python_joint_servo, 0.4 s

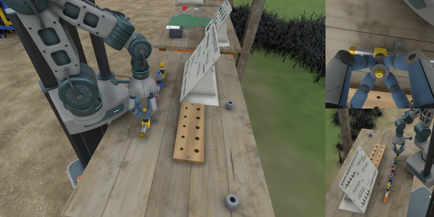R joints 7 -80 -15 148 0 47 -23, 285 170 103, 0 0 -100, -10 99 0, 27, tips 0 -23 157, 23 0 157, 0 23 157, -23 0 157. Torso joints 579. Base. Camera 776 -108 588, -61 46 -65, 61 79 -2
arm.servo_j([0.123, -1.394, -0.260, 2.584, 0.004, 0.823, -0.408])
arm.gripper.move(0.027)
arm.move_thumb(0.000, -0.023, 0.157)
arm.move_index(0.023, 0.000, 0.157)
arm.move_middle(0.000, 0.023, 0.157)
arm.move_ring(-0.023, 0.000, 0.157)
torso.move(0.579)
base.move(0.000, 0.000, 0.000)

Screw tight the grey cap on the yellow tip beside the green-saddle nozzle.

arm.servo_j([0.124, -1.386, -0.272, 2.585, 0.000, 0.832, 0.479])
arm.gripper.move(0.012)
arm.move_thumb(0.000, -0.009, 0.151)
arm.move_index(0.004, 0.000, 0.147)
arm.move_middle(0.000, 0.002, 0.146)
arm.move_ring(-0.002, 0.000, 0.147)
torso.move(0.578)
